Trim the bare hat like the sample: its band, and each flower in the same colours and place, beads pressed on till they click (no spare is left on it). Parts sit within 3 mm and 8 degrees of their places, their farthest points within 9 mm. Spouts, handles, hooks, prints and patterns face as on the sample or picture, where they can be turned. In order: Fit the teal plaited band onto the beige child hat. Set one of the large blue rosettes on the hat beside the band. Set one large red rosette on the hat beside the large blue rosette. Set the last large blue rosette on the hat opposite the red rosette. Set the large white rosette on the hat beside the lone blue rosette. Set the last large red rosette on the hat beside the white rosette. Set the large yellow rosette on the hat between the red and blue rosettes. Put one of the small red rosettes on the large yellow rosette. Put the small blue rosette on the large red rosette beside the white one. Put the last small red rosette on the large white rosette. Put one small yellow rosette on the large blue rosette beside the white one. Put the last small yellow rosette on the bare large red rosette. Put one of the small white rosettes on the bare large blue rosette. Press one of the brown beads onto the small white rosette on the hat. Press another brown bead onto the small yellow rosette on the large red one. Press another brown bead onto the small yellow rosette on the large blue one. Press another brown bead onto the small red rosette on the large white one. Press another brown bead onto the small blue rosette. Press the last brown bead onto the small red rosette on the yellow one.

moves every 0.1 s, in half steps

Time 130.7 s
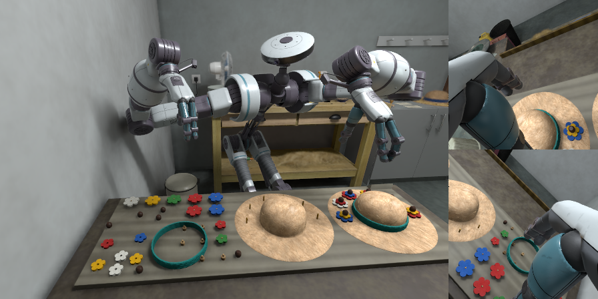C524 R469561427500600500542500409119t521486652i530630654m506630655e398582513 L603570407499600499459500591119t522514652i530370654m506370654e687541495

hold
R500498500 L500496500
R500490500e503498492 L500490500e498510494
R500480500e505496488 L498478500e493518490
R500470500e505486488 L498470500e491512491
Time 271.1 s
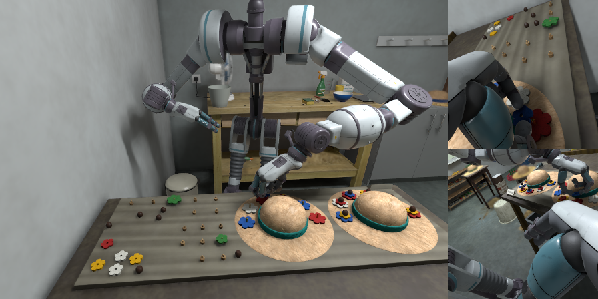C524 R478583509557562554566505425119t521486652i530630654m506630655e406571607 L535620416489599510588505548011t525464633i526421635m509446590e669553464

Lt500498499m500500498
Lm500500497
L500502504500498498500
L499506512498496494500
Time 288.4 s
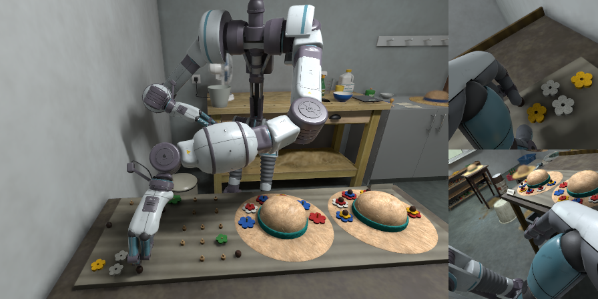C524 R478583509557562554566505425119t521486652i530630654m506630655e406571607 L446625360486599496501505600020t524470633i525414635m509446593e563556426

L498502500
hold
hold
hold
L488500495
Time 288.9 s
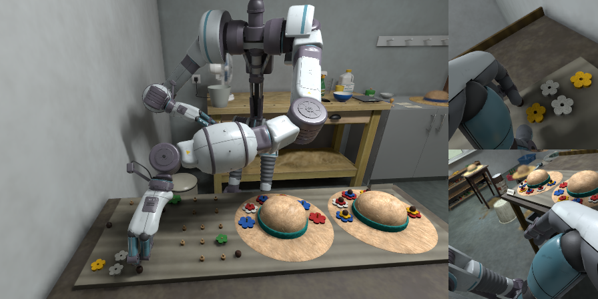C524 R478583509557562554566505425119t521486652i530630654m506630655e406571607 L445625360486599496501505600020t524470633i525414635m509446593e563556426

L477502490
L473504490
L481508491
L490514495
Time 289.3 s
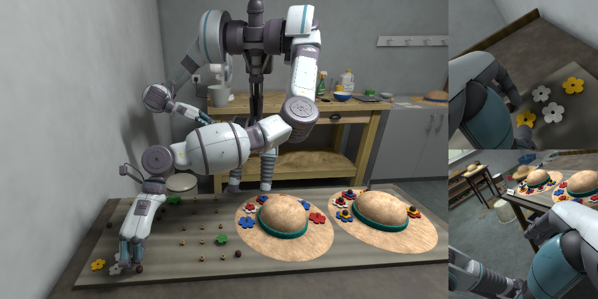C524 R478583509557562554566505425119t521486652i530630654m506630655e406571607 L441626358486599496501504600020t524470633i525414635m509446593e557555427

L498518496
L502522500
L500520502
L500512500
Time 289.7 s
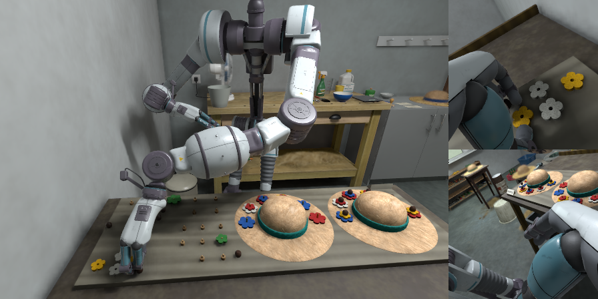C524 R478583509557562554566505425119t521486652i530630654m506630655e406571607 L441630358486599496501505600020t524470633i525414635m509446593e556557429

hold
L500504500
hold
Lt500499500i500501500
Lt500496500i500505500
hold
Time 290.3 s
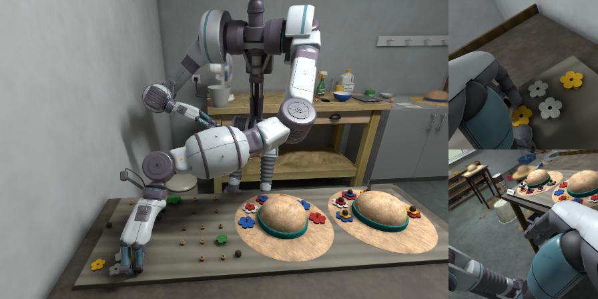C524 R478583509557562554566505425119t521486652i530630654m506630655e406571607 L441630358486599496501504600019t524470633i525414635m509446593e555557429

Lt500496501i500505500
Li500503500
hold
Lt500496500i500501500
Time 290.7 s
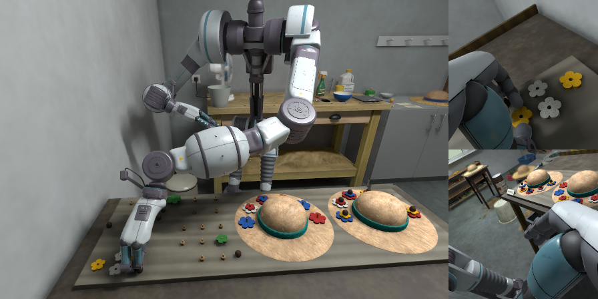C524 R478583510557562554566505425119t521486652i530630654m506630655e406571607 L441630358486599496501504600014t524467633i526420635m509446593e555557429

Lt501500500
Lt500499499i500502499m500500498
Lm500501496
Lt500498499i500503499
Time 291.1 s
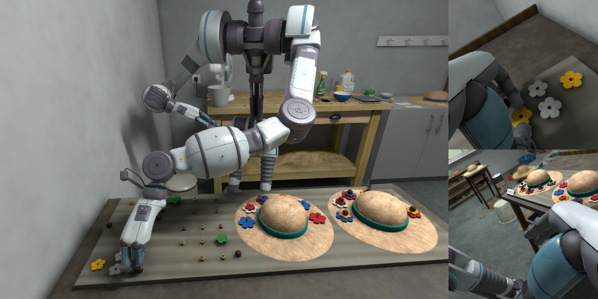C524 R478583509557562554566505425119t521486652i530630654m506630655e406571607 L441630358486599496501504600013t524466633i526421635m509446592e556557429

Lt500498500m500500496
Lm500500496
Li500502500
L500502498t500498500m500499497
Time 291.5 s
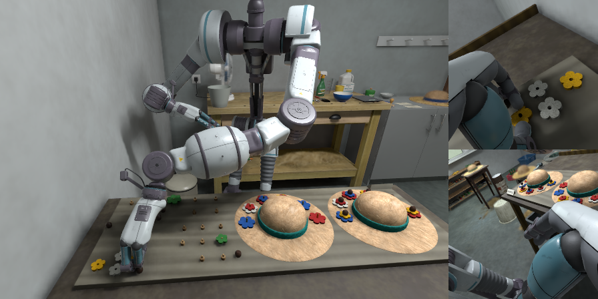C524 R478583509557562554566505425119t521486652i530630654m506630655e406571607 L441630358486599496501504600010t524465633i526423634m509446586e555557429

L500496498i500502500
L500488498
L500474498
L500466500t500499500i500498500m500500501e511484487
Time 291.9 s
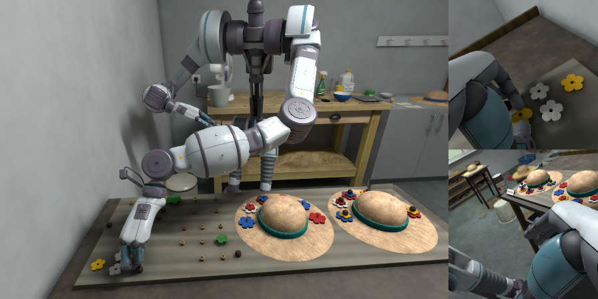C524 R478583509557562554566505425119t521486652i530630654m506630655e406571607 L441628357486599496501505600009t524464633i527424634m509445584e556556428

L500474502i500501500m500501502
Li500498500m500501503
hold
Lm500500502
